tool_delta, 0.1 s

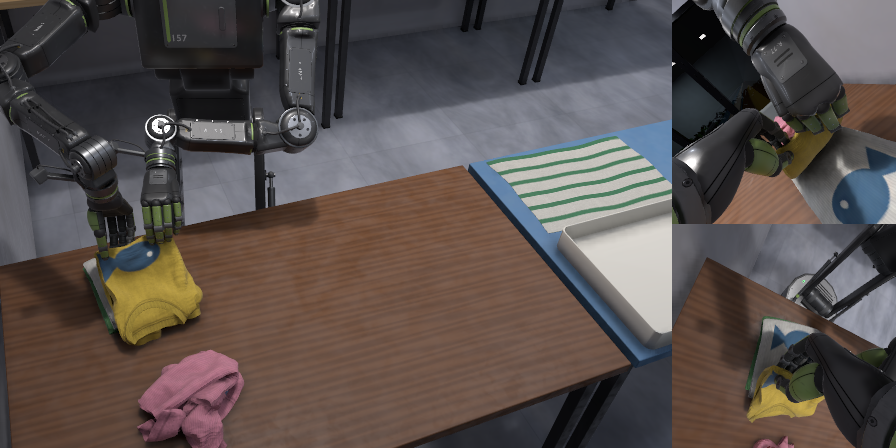R -400 999 971, 9 83 -55, -11 55 83, 5, tips 16 40 122, 21 59 125, 4 60 124, -13 58 122, -28 59 109. L -313 1000 1025, 6 89 -45, -12 45 88, 4, tips 16 -40 123, 21 -59 126, 4 -59 124, -12 -55 122, -28 -56 109. Base. Camera 1138, 4 68 74, 100 -6 0

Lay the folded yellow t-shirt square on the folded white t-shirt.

R505511500498500500495t500506498i500496499m500498499r500499500l500499500 L504511501499500500496t500491497i499509497m500501499r500501500l500500500 B500500500
